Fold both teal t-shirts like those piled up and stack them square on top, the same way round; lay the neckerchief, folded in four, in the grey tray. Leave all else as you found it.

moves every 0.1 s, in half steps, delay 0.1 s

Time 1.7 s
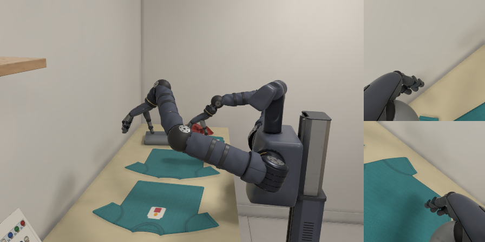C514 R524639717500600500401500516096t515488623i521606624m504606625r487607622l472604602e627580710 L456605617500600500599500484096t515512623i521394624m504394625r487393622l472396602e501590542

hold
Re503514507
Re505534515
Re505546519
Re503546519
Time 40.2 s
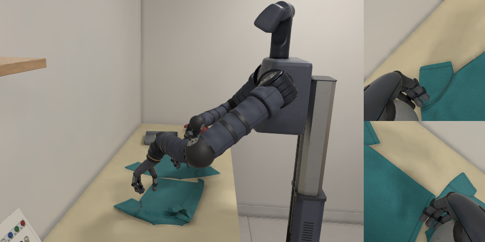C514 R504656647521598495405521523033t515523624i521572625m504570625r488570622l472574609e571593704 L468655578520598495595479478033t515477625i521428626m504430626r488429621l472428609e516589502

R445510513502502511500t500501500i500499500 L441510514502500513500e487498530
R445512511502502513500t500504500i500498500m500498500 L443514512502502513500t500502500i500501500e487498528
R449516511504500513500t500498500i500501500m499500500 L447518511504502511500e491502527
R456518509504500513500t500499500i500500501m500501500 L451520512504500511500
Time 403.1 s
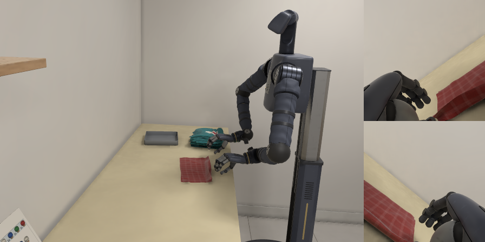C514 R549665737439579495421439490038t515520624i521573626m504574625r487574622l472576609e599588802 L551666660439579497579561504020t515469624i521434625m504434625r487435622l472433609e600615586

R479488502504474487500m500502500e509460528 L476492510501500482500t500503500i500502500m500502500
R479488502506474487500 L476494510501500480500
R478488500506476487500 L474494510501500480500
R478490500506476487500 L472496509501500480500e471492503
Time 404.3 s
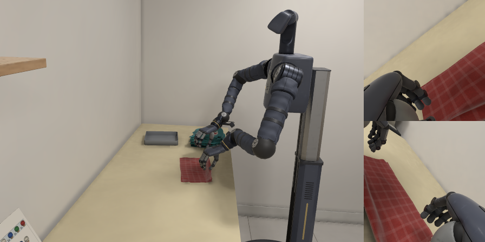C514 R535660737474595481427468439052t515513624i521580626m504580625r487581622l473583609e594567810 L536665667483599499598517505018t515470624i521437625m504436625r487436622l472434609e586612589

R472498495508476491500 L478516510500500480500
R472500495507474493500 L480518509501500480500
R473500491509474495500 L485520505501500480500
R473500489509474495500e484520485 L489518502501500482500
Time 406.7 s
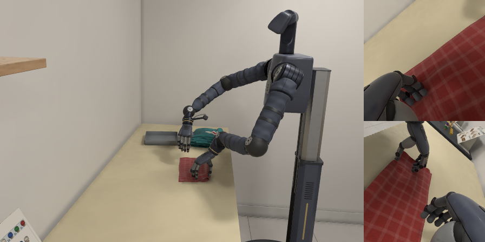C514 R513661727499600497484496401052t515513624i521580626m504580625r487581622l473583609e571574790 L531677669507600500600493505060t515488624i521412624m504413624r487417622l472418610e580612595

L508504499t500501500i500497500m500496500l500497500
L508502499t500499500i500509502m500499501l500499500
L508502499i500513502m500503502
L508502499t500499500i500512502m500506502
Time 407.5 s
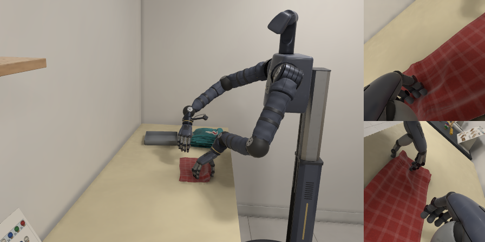C514 R512661727500600497484497401052t515513624i521580626m504580625r487581622l473583609e571574790 L534677669506600500600494505062t515491624i521416625m504411625r487415622l473413609e581613594

L508506499500500500500i500499500m500504501
L506506499499500506500i500497500
L506506499498500510500m500503500
L506506499500500512500m500502500
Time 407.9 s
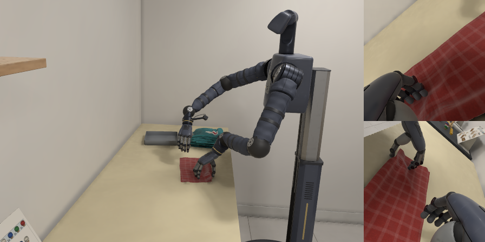C514 R512661727500600497484497401052t515513624i521580626m504580625r487581622l473583609e571574790 L535677669504600500600496505059t515491624i521417625m504415626r487415622l473413609e583613594

L504506501501500508500
hold
hold
hold
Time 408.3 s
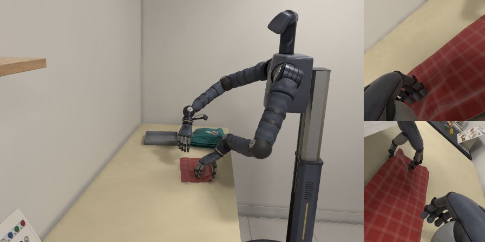C514 R512661727499600497484497401052t515513624i521580626m504580625r487581622l473583609e571574790 L535678669498600500600502505059t515491624i521416625m504417625r487415622l473413609e584614594

L502498498t500496500i500505500m500505500r500504500l500504500
L502492498t500495500r500505500
L502486498500500502500t500495500i500505500m500505500r500505500l500504500
L502482498t500496500i500505500m500504500r500505500l500504500
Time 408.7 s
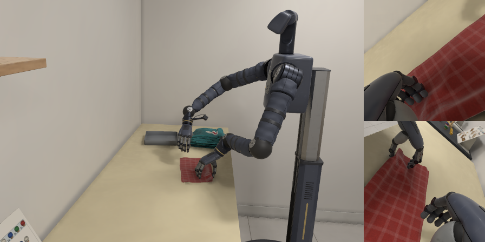C514 R512661727500600497484497401052t515513624i521580626m504580625r487581622l473583609e571575790 L536677669498600500600502505051t515487624i521420625m504421626r487419622l473417609e584614594

L504480499t500496500r500504500l500504500
L504480499500502500500t501500500i500500501m500501500r500505500l500505500e493492493
L505480497500510502500t501494500i500503500m500502500r500506500l500507500e491486482
L507478497501520504500t500498500i500501500m500501500r500501500l500501500
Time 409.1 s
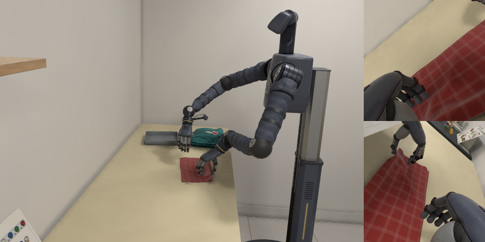C514 R512661727500600497484497401052t515513624i521580626m504580625r487581622l473583609e571574790 L536672669497600500600503503045t515484624i521423626m504424625r487425622l473423609e584613592

L510478492501528504500t500495499i500504499m500502499r500504500l500504500
L513478486501534504500t499500500i501500500m500499500r500497500l500497500
L514480480501534506500i500499500m500499500
L514480476503534507500
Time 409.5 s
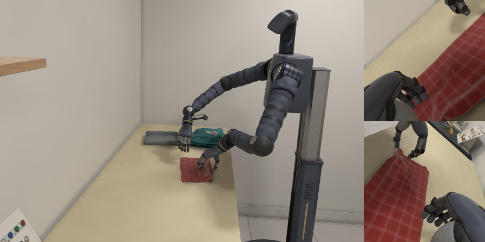C514 R512661727500600497484496401052t515513624i521580626m504580625r487581622l473583609e571574790 L538668667494600501598507481039t515480624i521426625m504425625r487426622l473424610e583608584

L515480472503532505500t500501500
L515482470501530504500
L517484473501528504500
L517486473501526504500e504454456
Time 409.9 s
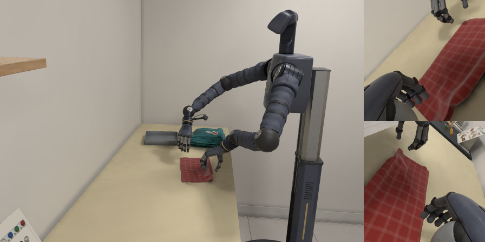C514 R512661727500600497484496401052t515513624i521580626m504580625r487581622l473583609e571574790 L542664661490599504590511459042t515481624i521425625m504425625r487424622l473422609e585599573

L515488474502524502500
L512490480502520502500
L506496487
hold
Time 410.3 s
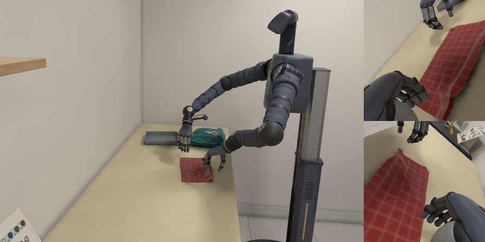C514 R512661727500600497484497401052t515513624i521580626m504580625r487581622l473583609e571574790 L544661656488599507582514445042t515482624i521425625m504425625r487424622l473422609e586590564

hold
hold
L501504504499496496500
L503508509497490491500
L504512513496486489500
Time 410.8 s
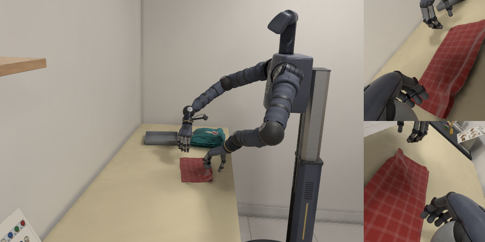C514 R512661727500600497484497401052t515513624i521580626m504580625r487581622l473583609e571574790 L545661656490599507583512446042t515482624i521425625m504425625r487424622l473422609e586590564

L504514513494484489500
L504514513492482486500
L504516513492480486500
L504516511493480484500
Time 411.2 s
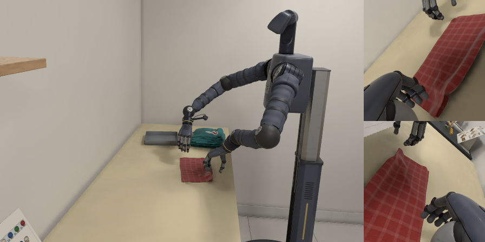C514 R512661727500600497484497401052t515513624i521580626m504580625r487581622l473583609e571574790 L546664658498600502590502456042t515482624i521425625m504425625r487424622l473422609e583595570

L505518509493478484500
L503518507493478484500
L505520507494482487500
L504520503495488491500
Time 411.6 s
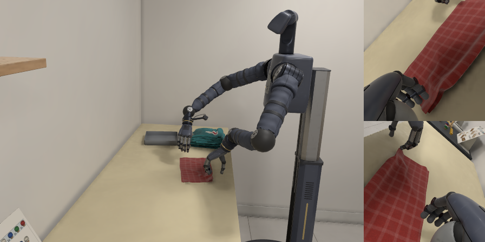C514 R512661727500600497484497401052t515513624i521580626m504580625r487581622l473583609e571574790 L547668660510599497595490471042t515482624i521425625m504425625r487424622l473422609e581600576

L506520501
L506518499
L508516501
L506516501e500500502
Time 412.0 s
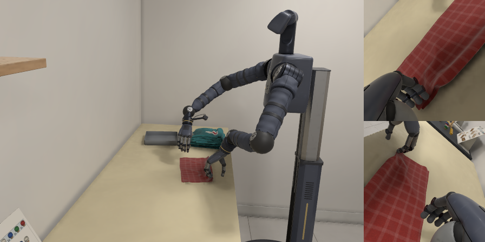C514 R512661727500600497484497401052t515513624i521580626m504580625r487581622l473583609e571574790 L548673661514599496596485476042t515482624i521425625m504425625r487424622l473422609e582603579

L506514501
L506512499
L508510499
hold
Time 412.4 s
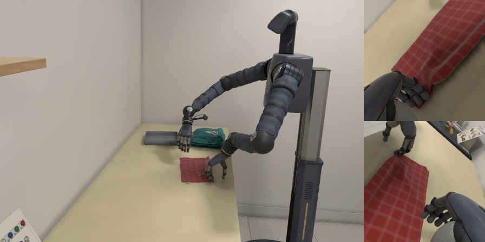C514 R512661727500600497484496401052t515513624i521580626m504580625r487581622l473583609e571574790 L550676661514599496596485476042t515482624i521425625m504425625r487424622l473422609e582603580

hold
hold
L500492500502502502500t500505500i500495500m500495500r500495500l500495500
L500484500501504504500
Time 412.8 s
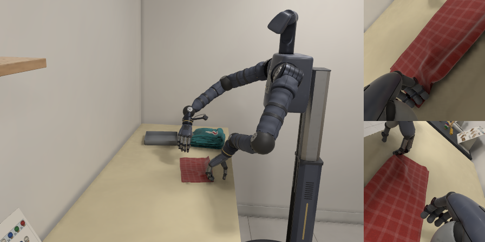C514 R512661727500600497484496401052t515513624i521580626m504580625r487581622l473583609e571574790 L550676661514599496596486476042t515482624i521424625m504425625r487424622l473422610e583604580

L500478500501506504500
L502474500501508504500
L502474498501508506500
L502474500503510507500
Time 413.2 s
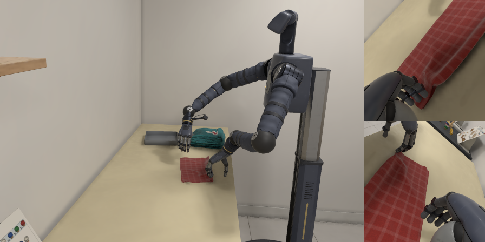C514 R512661727500600497484497401052t515513624i521580626m504580625r487581622l473583609e571574790 L550671661510599497595489471051t515486624i521420625m504420625r487419622l473418610e583602577

L500474502503516505500
L500474500501526504500
L501474504501532504500
L503476507504536503500
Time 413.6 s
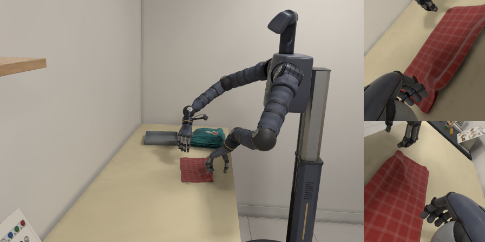C514 R512661727500600497484496401052t515513624i521580626m504580625r487581622l473583609e571574790 L550666661505600497590494457051t515486624i521420625m504420625r487419622l473418610e582598574

L502478513504538503500
L502480514502538502500e475472490
L503482515502536502500e473472493
L503482515504534503500
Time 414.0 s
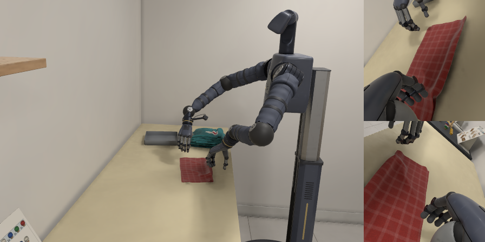C514 R512661727500600497484497401052t515513624i521580626m504580625r487581622l473583609e571574790 L551661664502600497574496433051t515486624i521420625m504420625r487419622l473418610e578592571

L503486517504530503500
L501488516502528502500
L502490514502524500500
L502494513502520500500
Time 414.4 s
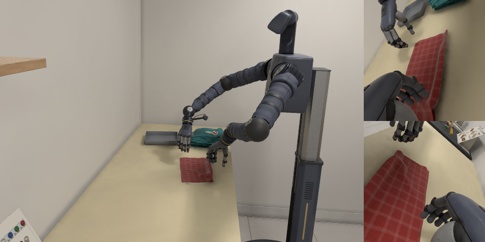C514 R512661727500600497484497401052t515513624i521580626m504580625r487581622l473583609e571574790 L551658667500600499557499418051t515486624i521420625m504420625r487419622l473418610e574588570

L503498509
L500498502500504500500
L500498500
hold
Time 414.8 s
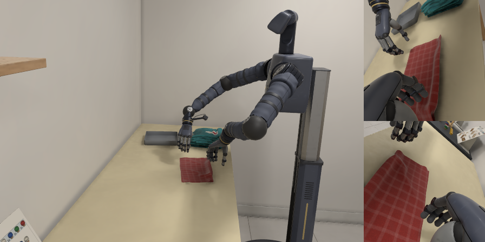C514 R512661727500600497484497401052t515513624i521580626m504580625r487581622l473583609e571574790 L551657669500600499551499414051t515486624i521420625m504420625r487419622l473418610e571586571

R500500498500498500500t500501500r500498500l500498500 L500500502t500498500r500502500l500502500
R500500488t500506500i500497500m500499500 L496502511500504500500t501494500i500502500m500501500
R498500477500498500500t500502500i500498500m500498500 L492504523500508500500t500499500m500502500
R497500471500496500500t500504500i500498500m500499500 L487504530500510500500t500496500i500502500m500501500
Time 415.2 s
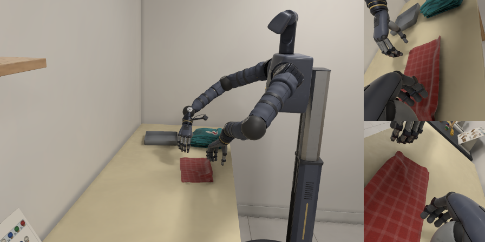C514 R512661725500600496485496401048t515516624i521579626m504580625r487579622l473581609e570575789 L551658670500600499550499413048t515483624i521421625m504420625r487421622l473419610e571587572

R496502467502496500500t500499500i501500500m500499500 L486504532500512500500t500502500m500501500
R496504463502496500500i500501500 L486506534500514500500
R496504463502496500500 L486508536500516500500
R498504463502496500500 L485510538500516500500
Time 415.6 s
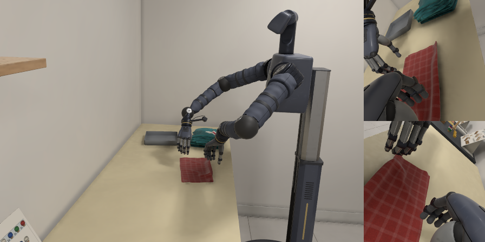C514 R512662718500600497488497401047t515516624i521578626m504578625r487579622l473581609e567575785 L548659678500600499541499409047t515484624i521422625m504421625r487421622l472419610e565588578

R496506463500494500500 L487512538500516500500
R496508463500494500500 L485512538502518500500
R498510463502494500500i500499500 L486514534500518500500e465490539
R498510465502494500500 L486516532500518500500e464488540
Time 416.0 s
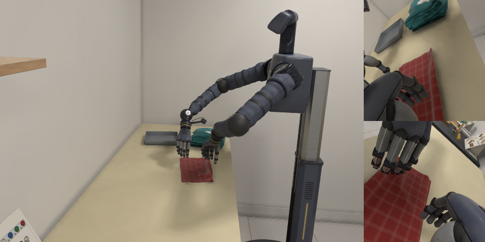C514 R511663710500600498492498400048t515516624i521579626m504578625r487579622l473581609e563577779 L545662686500600500529500404048t515484624i521422625m504422625r487421622l472419610e558588586

R495512469502494500500 L488516532500520500500e468488541
R497512473502494500500 L491518529500520500500e471488540
R498512475500494500500 L494520525500518500500e473488538
R500516478500494500500 L494520521502516500500
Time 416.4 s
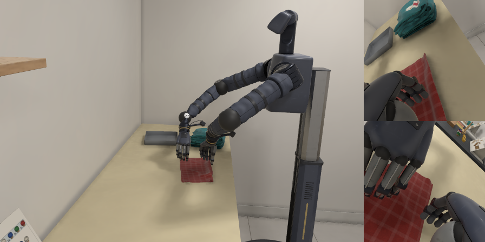C514 R510666703500600500497500400047t515516624i521578626m504578625r487579622l473581609e561578772 L542666692500600499514499401048t515484624i521422625m504422625r487421622l472419610e551585595

R498520479500496500500 L494520521502512500500
R497524483500496500500 L495524517500510500500
R498526486 L498528514500508500500
R500526490500498500500 L498526510500506500500
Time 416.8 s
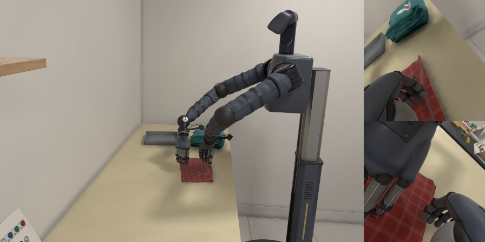C514 R509670699500600500500500400047t515516624i521578626m504578625r487579622l473581609e560582765 L541671697500600500505500400048t515484624i521422625m504422625r487421622l472419610e547584603

R499524494500496500500 L499522508500506500500
R500520498 L498520502
R500516498 L500516502
R500512500 L502514498
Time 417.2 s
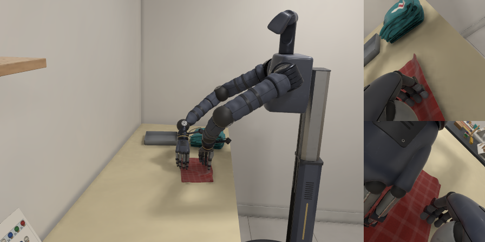C514 R509676698500600500502500400047t515516624i521578626m504578625r487579622l473581609e560586761 L541676698500600500502500400048t515484624i521422625m504422625r487421622l472419610e546585607

R500512500 L500512498
R500510500 L500510500
R500508500 L502508502
hold
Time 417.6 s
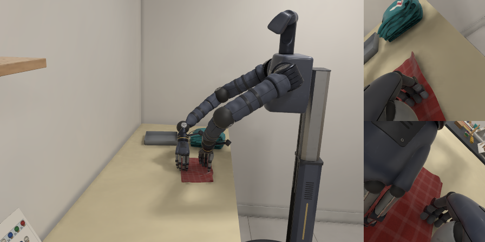C514 R509678698500600499502499400047t515515624i521578626m504578625r487579622l473581609e561588759 L541678698500600500502500400047t515485624i521423625m504422625r487421622l472419610e546586608

hold
Ri500501500 Li500499500
Rm500501501
Rt500504500i500496500m500497501r500495500l500497500 Lt500496500i500503500m500503500r500504500l500503500
Rt500512500i500489500m500489500r500488500l500489500 L500506498t500488500i500510500m500510500r500512500l500511500
Rt500511498i500494499m500498499r500494500l500494500 Lt501489499i500505500m500502500r500506500l500506500
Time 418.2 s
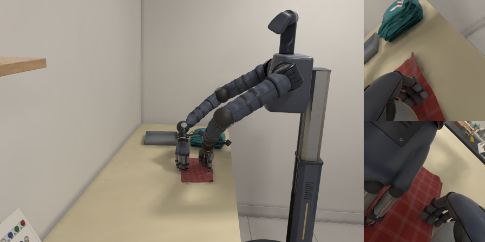C514 R509678698500600499502499400047t515515624i521577626m504577625r487578622l473580609e561588758 L541678698500600500502500400046t515485624i521423625m504423625r487422622l472420610e547586608

R502506502t501522495i500489498m500495499r500495500l500494500 Lt502478495i500510498m500505499r500504500l500505500
Rt503529491i500485496m500493498r500496500l500495500 Lt503471491i500515497m500507498r500503500l500504500
Rt502523493 L500506498500500500500i500514497m500508498r500504500
R500504502t501514495i500490497m500493499r500495500l500495500 Lt501486495i500511498m500507499r500506500l500505500
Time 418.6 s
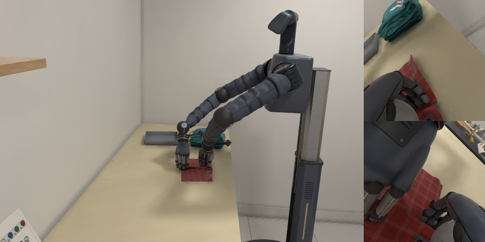C514 R509678697500600499502499400012t516539620i521563624m504569624r487569622l472571609e561588758 L541678698500600500502500400013t516462620i521435624m504431624r487430622l472429610e547586608

Rt500503500i500495499m500496500r500495500l500495500 Lt500497500i500506499m500505500r500506500l500506500
Rt499498502i500497500m500498501r500495500l500495500 Lt500502502i500504500m500502501r500506500
Rt499495503i500499501r500496499l500496500 Lt499505503i500502500r500505500l500505500
Rt499493503r500496499l500497500 Lt499507503i500501500m500500501r500504500l500504500
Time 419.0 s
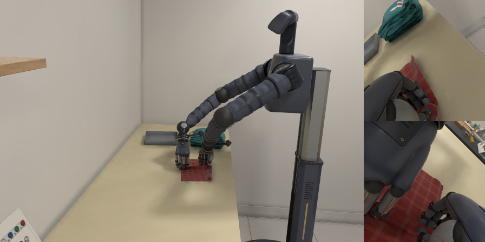C514 R509678698500600499502499400001t517545619i521559623m504563623r487563622l472564609e561588758 L541678698500600501502501400000t517454619i521440624m504438623r487438622l472436610e547586608

Rt499494503i500501501m500500501r500496500l500497500 Lt499507503i500500501
Rt499494502 Lt500506502i500499501m500500501r500502500
Ri500502501 Lt500505502i500498501l500501500
Rt500496501m500500501r500499500l500499500 Lr500501500l500501500
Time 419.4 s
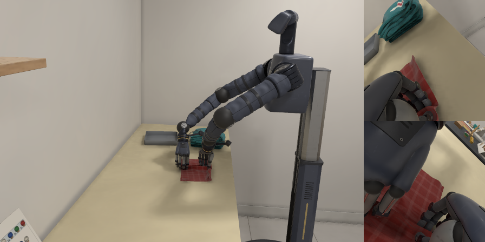C514 R509678697500600499502499400007t516538622i521559624m504562624r487558622l472560609e561588758 L541678698500600501502501400007t515462622i521441624m504439624r487442622l472440610e547586608

Rt500496501i500502501 Lt500503501
Lr500501500l500501500
Rt500496501r500499500l500499500 Lt500503501
Rt500501500i499500500 Lt500499500i500500501m500501500
Rt501510497i500495498m500497499 Lt501489497i500504499m500503500
Rt502520492i500490496m500495498 Lt502479492i500510497m500506498
Rt503523490i500488496m500494498 Lt503476489i499512495m500507497r500501500l501501500
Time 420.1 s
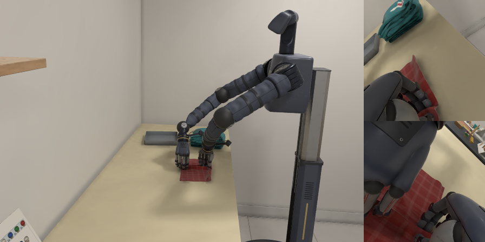C514 R509678697500600499502499400007t516537623i521558624m504561624r487557622l472559609e561588758 L541678698500600501502501400007t515462623i521442624m504440624r487443622l472441610e547586608

Rm500495499 Lt503481491i499512496r500502500l501502500
Ri499489496r500498499l500499500 Lm501505498
Rt502520491i499488495m500495498l500498500 Lt503481491m501505499
Rm500494498r500497499 L498506498t503480491i500513495m501505499r500502500l500502500
Ri499487495 Lm500506499
Rr501497500l500499500 Lt503479490i500514495m500506498r500502500
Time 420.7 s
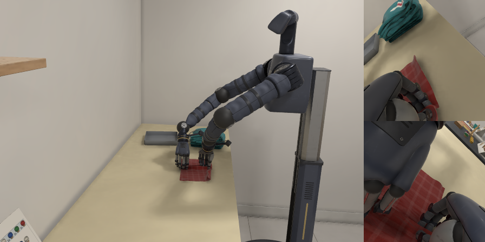C514 R509678698500600499502499400001t516542622i521557624m504558624r487557622l472557609e561588758 L541678698500600501502501400000t516457622i521443624m504444624r487445622l473443610e547586608

Rt502521490 Ll500501500
Rr501497499 Lm500506497r500502499l500501500
Lt502478490i498515494
Ll500501500
Lm501507497
hold
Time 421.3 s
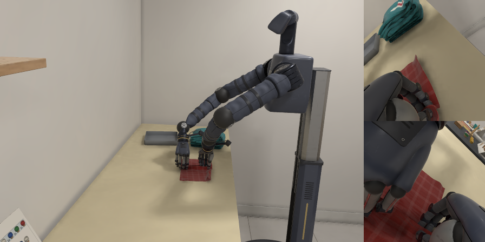C514 R509678698500600499502499400000t516542622i521557624m504557624r488556622l472556609e561588758 L541678698500600501502501400000t516457622i521443625m504444624r487448621l473446610e547586608

Ll500501500
Lm500507497
hold
R500502502 L500506498
R500496502 L500498498
R500486502m501494498 L500488498r500501500
R498476502i499486495l500499500 L500478500t503478489
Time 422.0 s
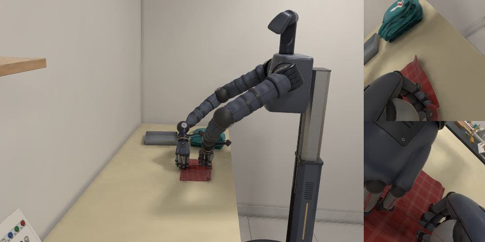C514 R509678698500600499502499400000t516542622i521557624m504557624r488556622l472556609e561588759 L541678698500600500502500400000t516456622i521443625m504445624r487448621l472447610e547586608

R500470500 L502472500
R500468498r500497499 L502468500
R498468500t503522490i500485494 L500466500
R500468500m500494497 L500468500
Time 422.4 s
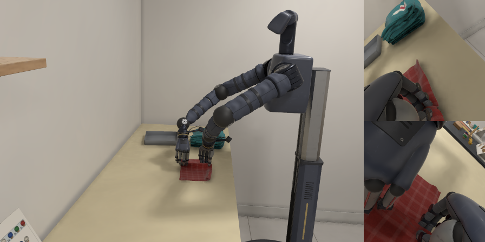C514 R509672698500600500502500400000t516542622i520557625m505557624r488556622l472555609e560584763 L541672698500600500502500400000t516456622i521443625m504445624r487448621l472447610e546584605

R500468502 L502470500
R500470500m500493498r500497500l500499500 L502470500498500500500
R500472498 L500472500e492480497
R500476500m500493497 L500476500e492482497
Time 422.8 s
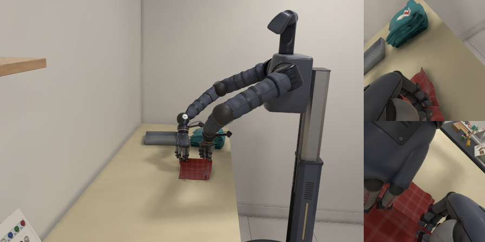C514 R509665698500600500502500400000t516542622i521557625m504557624r487555622l472555609e558579766 L541665698500600500502500400000t516456622i521443625m504445624r487448621l472447610e545581603

R498482500t502523489i499484494 L502482500
R500492500m500493497
R500498500r501497499 L500498500
Rl501499500 L500500500
